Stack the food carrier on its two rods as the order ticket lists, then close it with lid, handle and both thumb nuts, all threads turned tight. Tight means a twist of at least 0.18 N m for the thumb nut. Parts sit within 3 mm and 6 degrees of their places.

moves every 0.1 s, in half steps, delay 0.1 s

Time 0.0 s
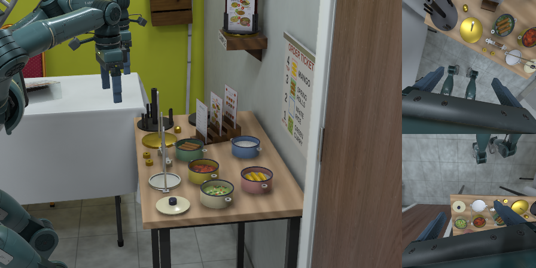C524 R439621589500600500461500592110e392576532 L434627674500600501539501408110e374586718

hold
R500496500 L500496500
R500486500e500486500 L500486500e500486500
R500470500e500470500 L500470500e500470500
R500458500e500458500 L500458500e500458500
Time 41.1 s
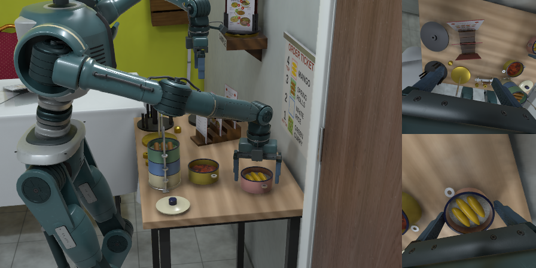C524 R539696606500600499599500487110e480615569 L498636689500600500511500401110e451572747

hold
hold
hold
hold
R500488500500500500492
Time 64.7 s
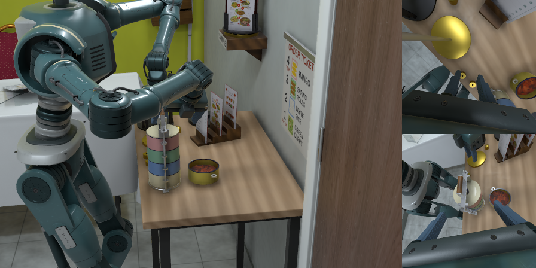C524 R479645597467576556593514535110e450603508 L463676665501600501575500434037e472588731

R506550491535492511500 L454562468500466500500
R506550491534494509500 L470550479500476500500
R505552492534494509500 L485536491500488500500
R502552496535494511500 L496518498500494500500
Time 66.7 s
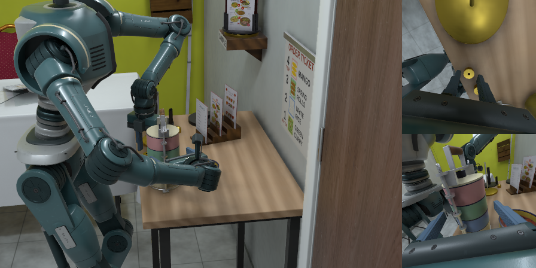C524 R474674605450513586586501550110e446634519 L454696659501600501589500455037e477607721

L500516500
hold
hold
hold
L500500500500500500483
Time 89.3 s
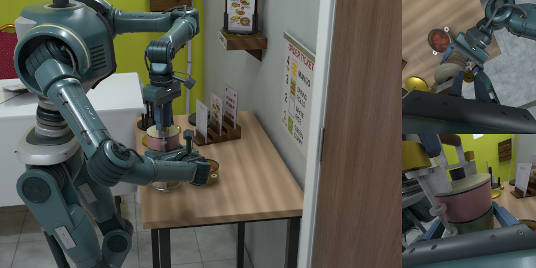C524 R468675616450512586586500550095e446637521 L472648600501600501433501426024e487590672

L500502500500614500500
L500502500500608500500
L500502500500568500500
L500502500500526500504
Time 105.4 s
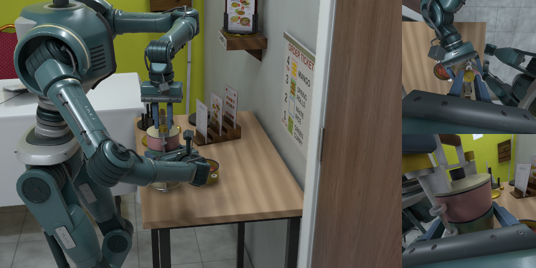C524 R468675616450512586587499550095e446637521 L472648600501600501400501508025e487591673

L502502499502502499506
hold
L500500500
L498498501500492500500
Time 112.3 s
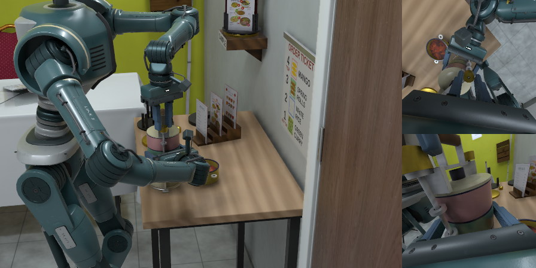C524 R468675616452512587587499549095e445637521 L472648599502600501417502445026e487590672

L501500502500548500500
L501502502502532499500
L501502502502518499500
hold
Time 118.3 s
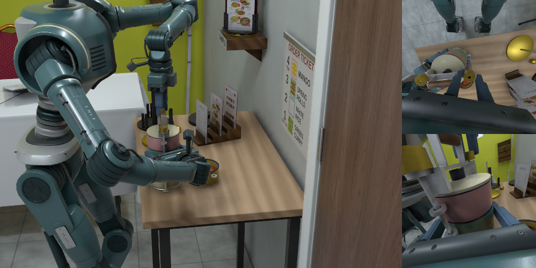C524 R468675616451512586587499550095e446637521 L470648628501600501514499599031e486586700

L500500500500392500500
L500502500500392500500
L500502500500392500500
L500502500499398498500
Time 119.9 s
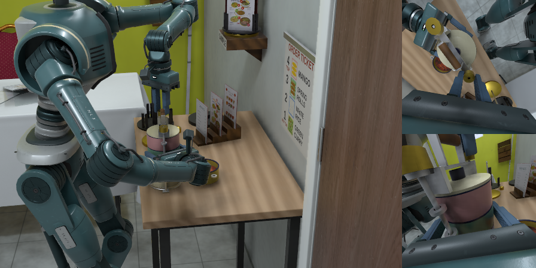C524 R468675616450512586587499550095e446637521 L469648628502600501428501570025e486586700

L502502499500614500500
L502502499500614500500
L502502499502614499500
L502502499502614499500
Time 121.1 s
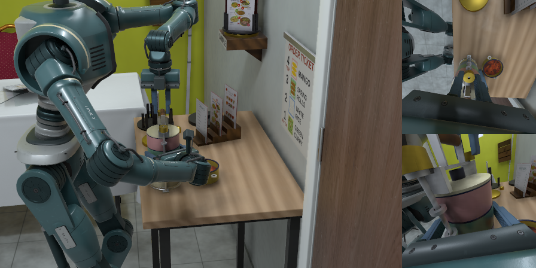C524 R468675616450512586587499550095e446637521 L470648628501600501599499487025e486588700

L501502497499614498500
L501502497499616498500e500498500
L501502497499616498500
L501502497499616498500
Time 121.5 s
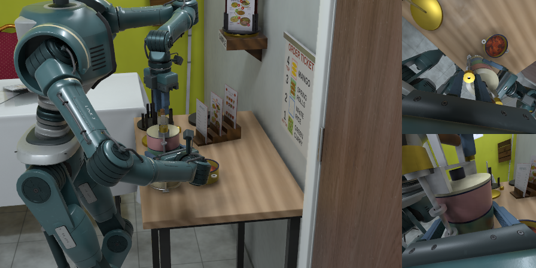C524 R468675616450512586587499550095e446637521 L470648628501600501556500417025e486588700

L499502498500614500500
L499502498500614500500
L499502498500614500500
L500502500500614500500
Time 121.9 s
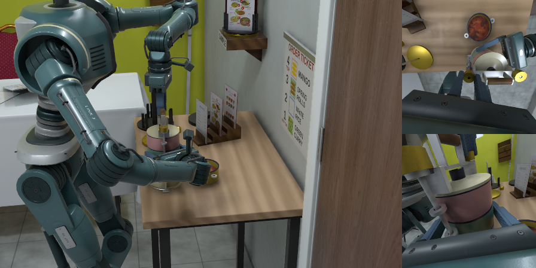C524 R468675616450512586587499550095e446637521 L470648628501600501476501403025e486588700

L500502500500614500500e499494498
L500502500500616500500
L500502500500616500500
L500502500502616499500
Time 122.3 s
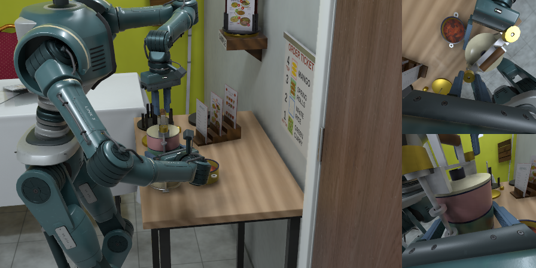C524 R468675616450512586587499550095e446637521 L470648628501600501412501452025e486588700

L500502500502606499500
L502502499500568500500
hold
hold
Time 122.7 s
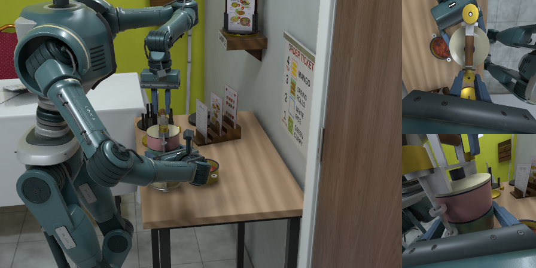C524 R468675616450512586587499550095e446637521 L470648628501600501401501512025e486589700

hold
L500500500500500500510
L500500500500500500506
hold
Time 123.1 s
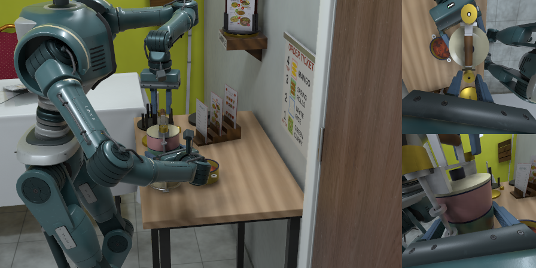C524 R468675616450512586587499550095e446637521 L470648628501600501401501513034e486589700

hold
L500500500500476500500
L500500500500434500500
L500498500500404500500
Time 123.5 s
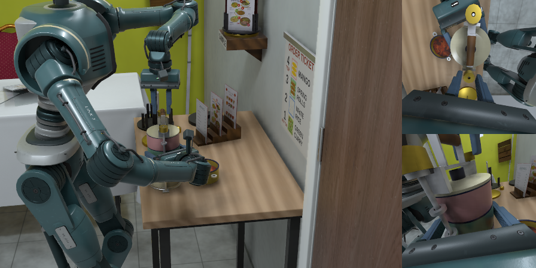C524 R468675616450512586587499550095e446637521 L470648628501600501400501500031e486589700

L500498500500394500500
L500498500500392500500e500492500
L500498500500392500500
L500498500500394500500
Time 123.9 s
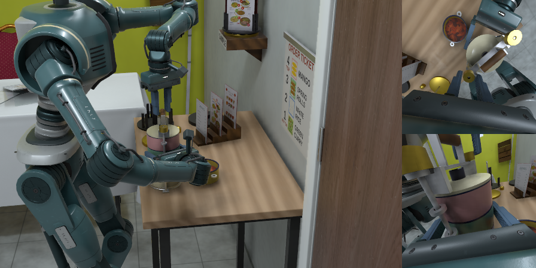C524 R468675616450512586587499550095e446637521 L470648628501600501428502430031e486588700

L500500500500394500500
L500500500499392498500
L500500500499392498500
L500500500498394501500e499494503
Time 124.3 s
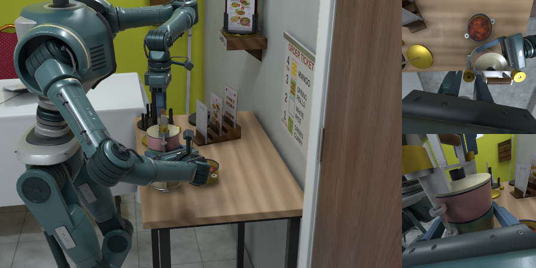C524 R468675616450512586587499550095e446637521 L470648628502600501498501400031e486588700

L500500500498392501500
L500500500500392500500
L500500500500394500500
L500500500500394500500
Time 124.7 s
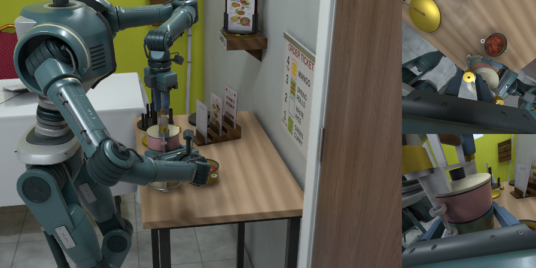C524 R468675616450512586586499550095e446636521 L470648628501600501569500428031e486587700

L500500500498394501500
L500500500497394499500e498494501
L500500500499392498500
L500500500500392500500
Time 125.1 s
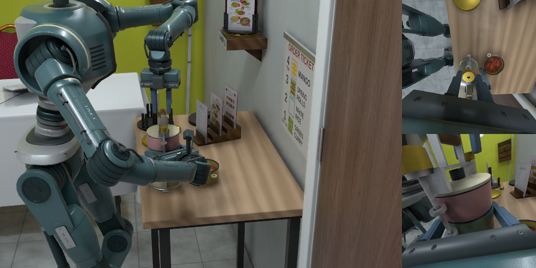C524 R468675616450512586586499550095e446637521 L470648628502600500600498497031e486587700

L500498500500392500500
L500500500500392500500
L500500500500394500500e500492500
L500500500498394501500
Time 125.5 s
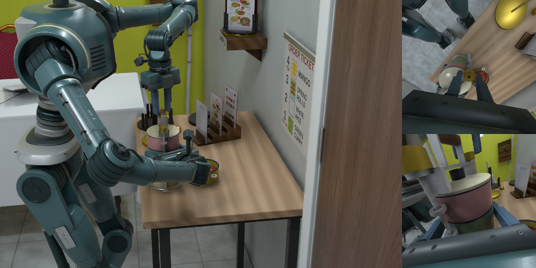C524 R468675616450512586586499550095e446637521 L470648628502600501573498569031e486586700

L500500500500394500500
L500500500500392500500
L500500500500392500500
L500500500500392500500
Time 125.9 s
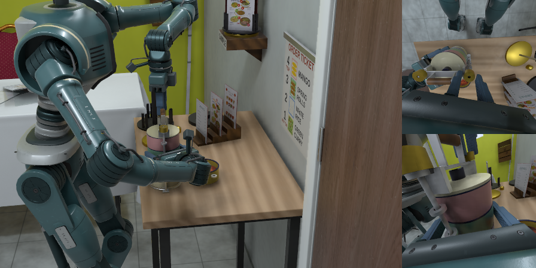C524 R468675616450512586586499550095e446637521 L470648628501600501503499600031e486585700

L500502500500394500500e500492500
L500502500499392498500
L500502500499394498500
L500500500500416500500
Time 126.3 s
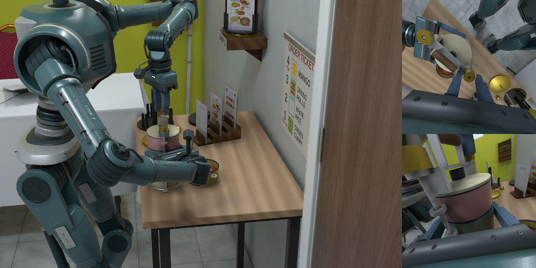C524 R468675616450512586586499550095e446637521 L470648628502600501432501573031e486584700

L500500500500458500500
hold
hold
L500500500500500500489
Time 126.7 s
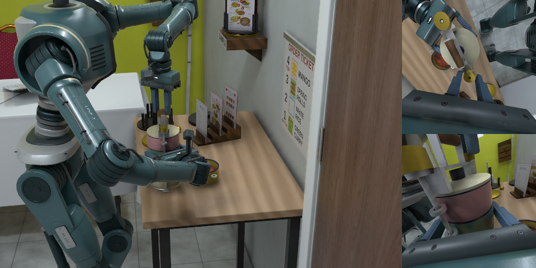C524 R468675616450512586586499550095e446637521 L470648628502600501414501551031e486584700

hold
hold
hold
L502500499498508501500
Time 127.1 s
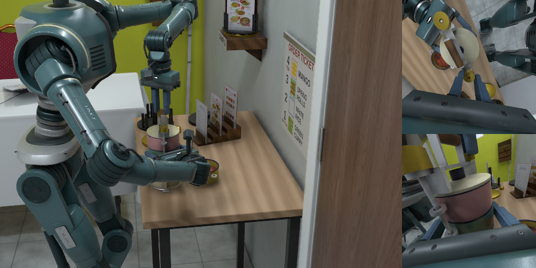C524 R468675616450512586586499550095e446637521 L470648628502600501414501551024e486584700

L502500499500548500493
L500500500500590500500
L500500500500610500504
L502500499500614500500e499496498
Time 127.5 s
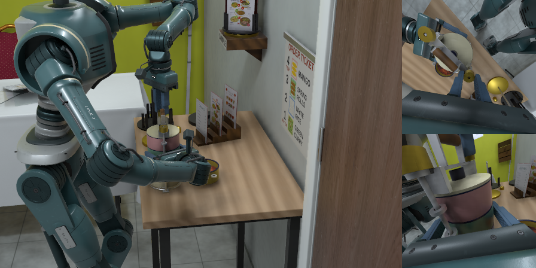C524 R468675616450512586586499550095e446637521 L470648628501600501444500583024e486585700

L502500499502614499500
L502500499502616499500
L502500499502616499500
L500500500502616499500
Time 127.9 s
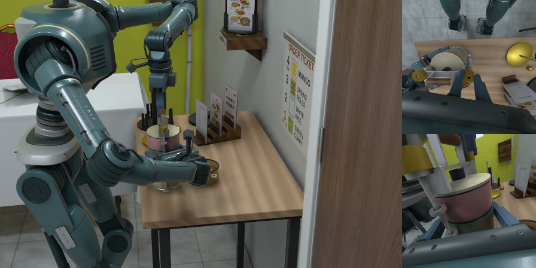C524 R468675616450512586586499550095e446637521 L470648628501600500523499597024e486585700

L500500500502614499500
L502500499502614499500
L502500499502614499500
L502500499502616499500
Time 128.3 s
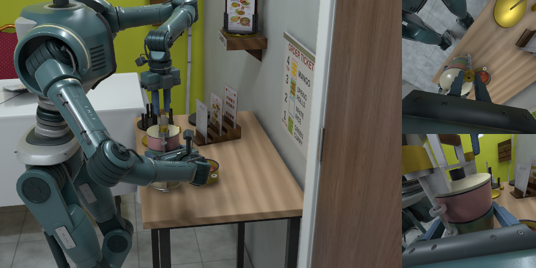C524 R468675616450512586587499550095e446637521 L470648628501600500588499548024e486586700

L502500499502614499500e501496497
L502500499501614497500
L502500499501614497500
L502500499499614498500
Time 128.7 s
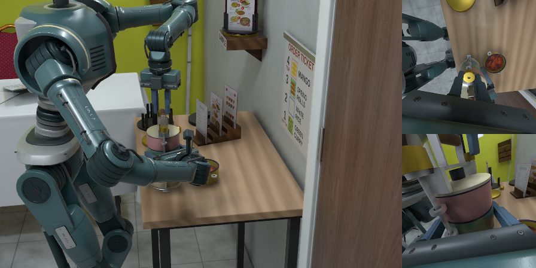C524 R468675616450512586587499550095e446637521 L470648628501600501594499467024e486586700

L502500499499614498500
L502500499500616500500
L502500499500616500500e500498496
L500500500499614498500
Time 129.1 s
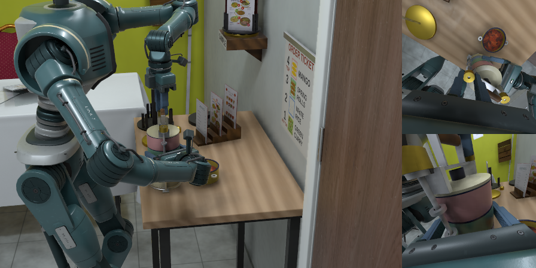C524 R468675616450512586587499550095e446637521 L470648628501600501538501408024e486588700

L500502500499614498500
L502500499502616499500
L502500499502616499500
L500502500500614500500
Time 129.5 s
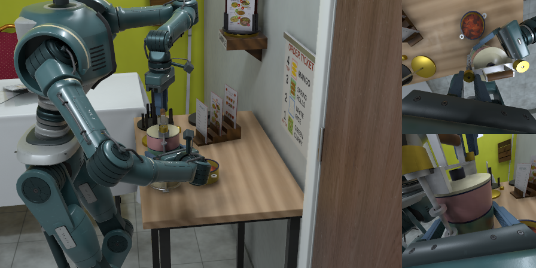C524 R468675616450512586587499550095e446637521 L470648628501600501457501410024e486588700

L500502500502614499500e501498497
L502502499502614499500
L502502499502614499500
L502502499502606499500
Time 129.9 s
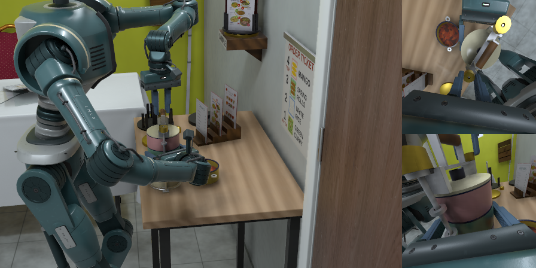C524 R468675616450512586587499550095e446636521 L470648628501600501404501471024e486588700

L502502499500570500500
hold
hold
L500500500499500498500
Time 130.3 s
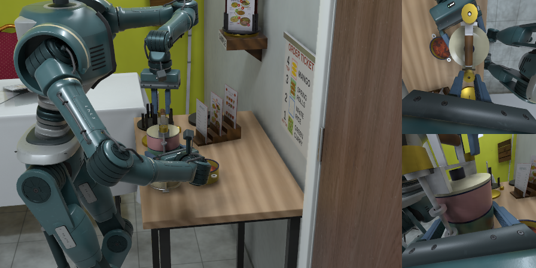C524 R468675616450512586587499550095e446636521 L470648628501600501401501512024e486589700

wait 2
L502500499500498500510
L502500499500498500507
L500502500499500498500
hold
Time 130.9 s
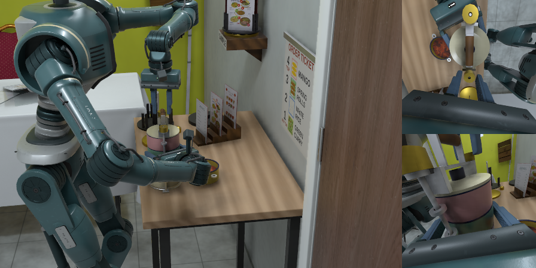C524 R468675616450512586587499550095e446636521 L470648628501600501401501512031e486589700

L500500500500492500500
L500498500500456500500
L500498500500418500500e500494500
L500498500500398500500
